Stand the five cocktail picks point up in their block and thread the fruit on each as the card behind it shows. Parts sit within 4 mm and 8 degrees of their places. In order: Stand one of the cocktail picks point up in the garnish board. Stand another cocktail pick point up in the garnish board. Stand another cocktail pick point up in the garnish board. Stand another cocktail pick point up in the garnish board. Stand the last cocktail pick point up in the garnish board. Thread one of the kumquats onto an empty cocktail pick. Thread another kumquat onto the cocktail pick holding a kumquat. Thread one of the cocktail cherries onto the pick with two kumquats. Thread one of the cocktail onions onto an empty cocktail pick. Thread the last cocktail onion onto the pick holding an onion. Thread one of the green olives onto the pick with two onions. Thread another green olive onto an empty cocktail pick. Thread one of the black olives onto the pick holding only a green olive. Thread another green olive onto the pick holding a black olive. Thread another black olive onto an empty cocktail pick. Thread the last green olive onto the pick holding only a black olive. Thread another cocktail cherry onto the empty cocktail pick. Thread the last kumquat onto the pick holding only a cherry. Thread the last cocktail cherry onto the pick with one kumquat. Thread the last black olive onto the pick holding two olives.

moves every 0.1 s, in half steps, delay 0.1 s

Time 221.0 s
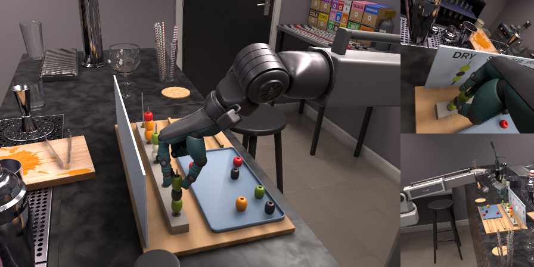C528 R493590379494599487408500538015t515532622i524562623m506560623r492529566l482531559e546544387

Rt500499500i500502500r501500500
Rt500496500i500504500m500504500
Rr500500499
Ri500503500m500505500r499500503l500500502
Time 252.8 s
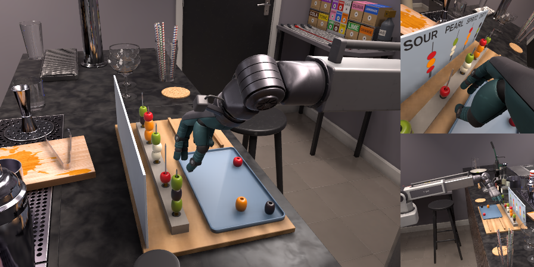C528 R498595402475596487454500589028t515526622i524569623m506569623r491531579l481532571e550549393

R579504454506500489500
R578506452506500489500
R573512455506500489500
R553526467504500491500
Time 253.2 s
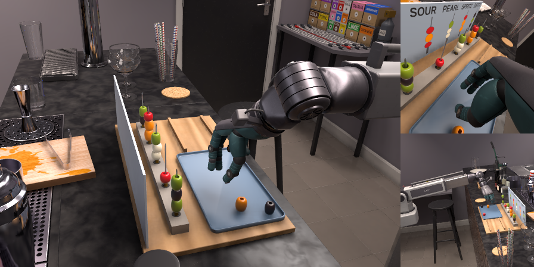C528 R515595393482598491454500589028t515526622i524569623m506569623r491531579l481532571e563549385

R531536480502500491500
R514528489
hold
hold
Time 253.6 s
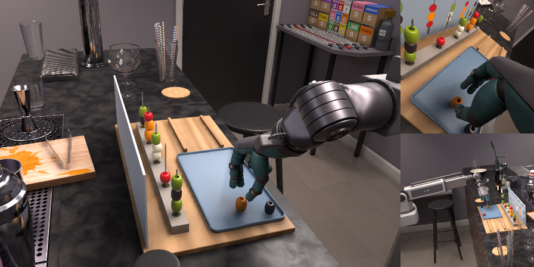C528 R524601388487599494454500589028t515526622i524569623m506569623r491531579l481532571e568553380

hold
hold
R496516501
R496532501502498500500
R496538501
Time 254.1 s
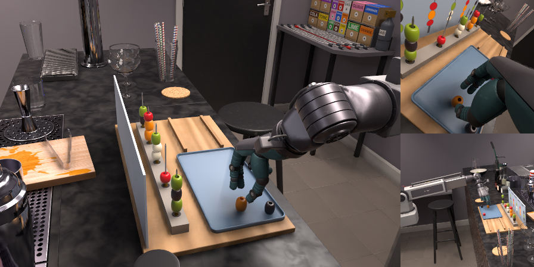C528 R524603388488599494454500589028t515526622i524569623m506569623r491531579l481532571e568556380

R498532500500500500500
R498520500
hold
hold
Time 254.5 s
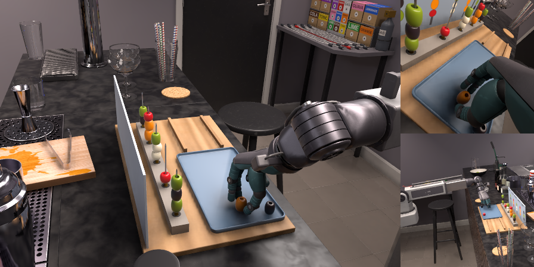C528 R523609388488599494454500589028t515526622i524569623m506569623r491531579l481532571e568559380

hold
Rt500504500i500496500m500497500
Rt500506500i500494500m500495500
Ri500494500
Rt500505500i500494499m500495500
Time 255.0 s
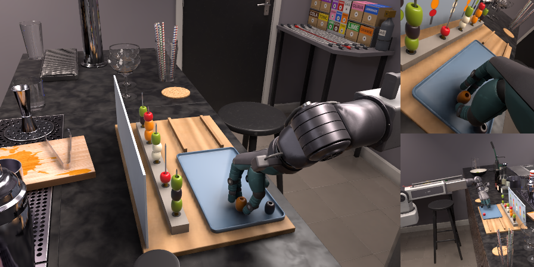C528 R523609388488599494454500589022t515529622i524566623m506566623r491531579l481532571e568559380

Rt500505500i500494499m500495500
Rt500500499i500499500m500495500
Rt500503499m500499500
Rt501508497i499498500m500498499r500500497l501500499
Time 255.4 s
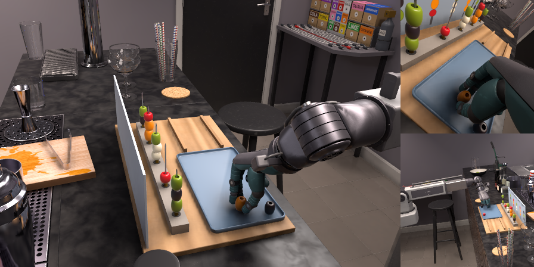C528 R523609388488599494454500589016t515530623i524562623m506561623r491531579l481532571e568559380

Rt501509497r501499496l502499496
Rt501508498i499497499r501499496
R496486501t500506498m500497498r500499496l502499496
R491462504t500506499i499496499m500496498r500499496l501500497
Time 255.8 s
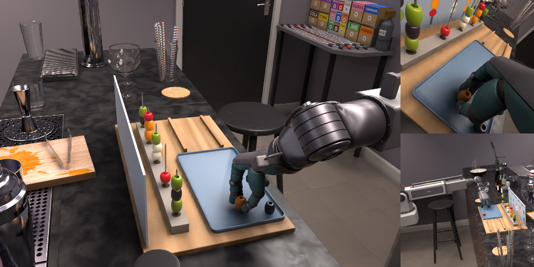C528 R523609388488599494454500589015t515533622i524563623m507562623r492530575l483531567e567558380

R478444510r500499496
R457438519r500499496l501500498
R440438528
R431440532
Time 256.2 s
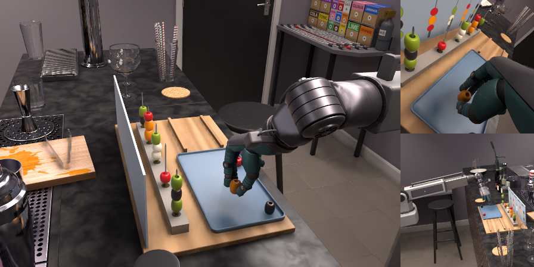C528 R517597391488599494454500589015t515532622i524562623m507562623r492529572l483531563e560548382

R429444532r500500497l500500499
R427444532t500507497r500500497
R428446530t500508497r500500497l501501499
R426452527r500500497
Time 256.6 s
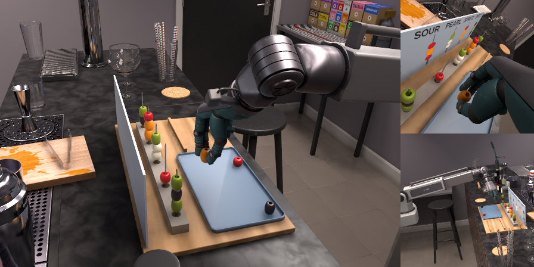C528 R504586397488599494454500589015t515532622i524562623m507562623r492529570l483531562e549539386

R430468516t501508498i499495499m499496499r500500497l501500499
R435486502r500500497
R454498495r500500497l500500499
R479502496r499500497
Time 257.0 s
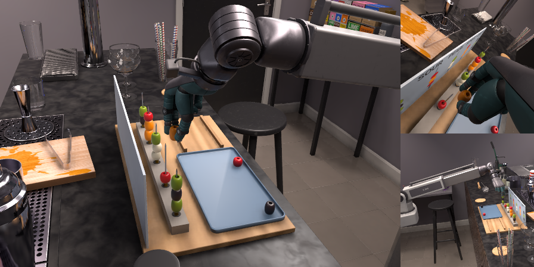C528 R488579400488599494454500589014t515533622i524562623m506562623r492529568l483531560e532533388

R496500499
hold
hold
R500510500
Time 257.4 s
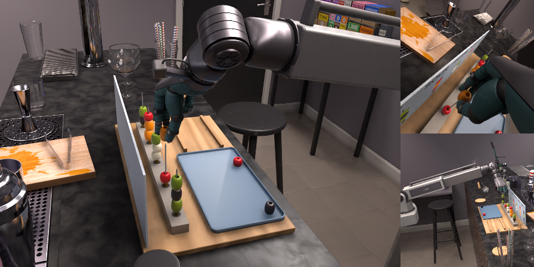C528 R486579400488599494454500589014t515533622i524562623m506562623r492529566l482531559e532533388

R500522498
R500532498
R498538498
R498550500
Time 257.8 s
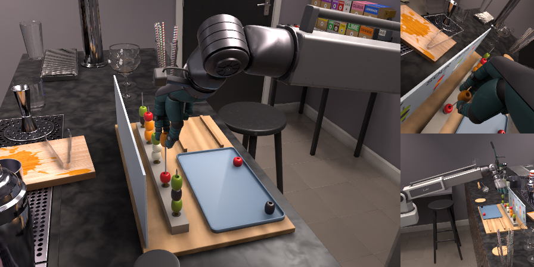C528 R486584400488599494454500589014t515533622i524562623m506562623r492529566l482531559e532539388

R498558500
R500558500
R500548500t500508498r500500498
R500528500
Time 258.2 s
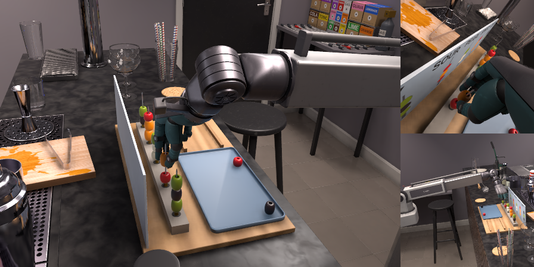C528 R486594400488599494454500589014t515533622i524562623m506562623r492529566l482531559e532547388

hold
hold
Rt500506498i500497499l501500500
Rt500502500i500499500m500499500r500500499
